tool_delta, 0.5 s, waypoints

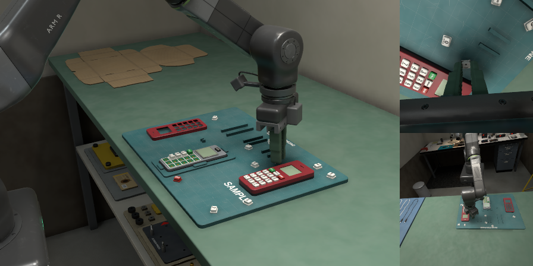R 129 477 946, 0 100 0, 49 0 87, 12. Base. Camera 507, -3 40 91, 100 6 0

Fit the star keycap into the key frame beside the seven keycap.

R552480482500500559497 B500500500
